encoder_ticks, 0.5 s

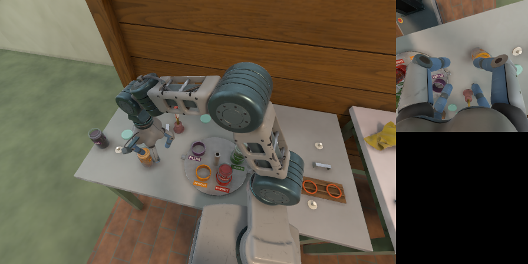R joints -5 -74 26 93 0 62 48, 303 419 158, -1 -1 -100, 85 52 -1, 76, tips 0 -47 157, 47 0 157, 0 47 157, -47 0 157. Torso joints 594. Base. Camera 10 180 755, 56 13 -82, 23 -97 0
1988,1211,2340,3111,2043,2748,2593,76,0,-47,157,47,0,157,0,47,157,-47,0,157,594,0,0,2048

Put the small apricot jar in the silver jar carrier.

1893,1297,2442,2986,2051,2763,2555,75,0,-48,157,47,0,157,0,47,157,-47,0,157,594,0,0,2048
